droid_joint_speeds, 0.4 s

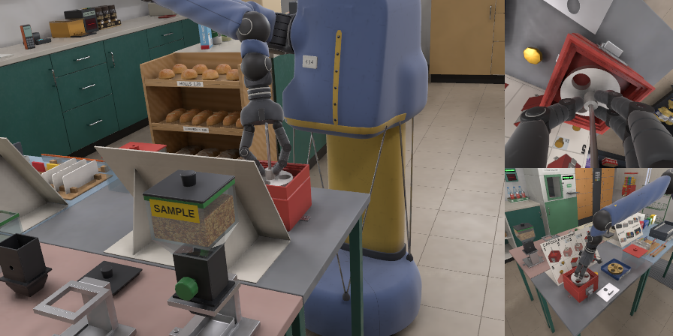R joints 116 14 -109 113 -58 4 63, 684 146 135, 22 22 -95, -62 78 4, 16, tips 0 -20 176, 15 18 177, -15 20 178. Torso joints 520. Base. Camera 1725 965 654, -71 -60 -36, -61 78 -9

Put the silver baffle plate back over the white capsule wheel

[0.06, 0.05, 0.05, 0.09, -0.04, 0.04, 0.04, 0.71, 0.000, -0.030, 0.000, 0.000, 0.034, 0.000, 0.000, 0.029, 0.000, 0.000, 0.000, 0.000, 0.000]
